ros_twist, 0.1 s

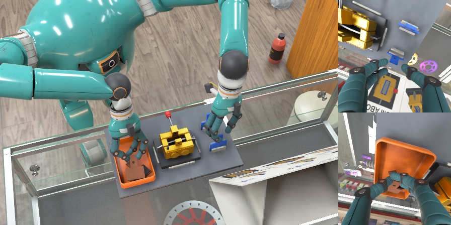R 510 -100 49, 29 -10 -95, 1 100 -10, 3, tips 0 -11 145, 12 -1 142, -12 19 146. L 615 144 97, 14 -14 -98, -4 99 -14, 28, tips 0 23 145, 12 -22 146, -12 -22 146. Camera 1065 -325 1054, -50 32 -81, 55 83 -1

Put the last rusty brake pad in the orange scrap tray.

right_twist: {linear: {x: 0.002, y: -0.001, z: 0.088}, angular: {x: 0.00, y: 0.00, z: 0.00}}
right_gripper: {position: 0.009}
right_thumb: {thumb_x: 0.000, thumb_y: -0.012, thumb_z: 0.002}
right_index: {index_x: 0.000, index_y: 0.022, index_z: 0.001}
right_middle: {middle_x: 0.000, middle_y: 0.015, middle_z: 0.002}
left_twist: {linear: {x: 0.001, y: 0.000, z: -0.040}, angular: {x: 0.00, y: 0.00, z: 0.00}}
left_gripper: {position: 0.019}
left_thumb: {thumb_x: 0.000, thumb_y: -0.013, thumb_z: 0.000}
left_index: {index_x: 0.000, index_y: 0.012, index_z: 0.000}
left_middle: {middle_x: 0.000, middle_y: 0.012, middle_z: 0.000}
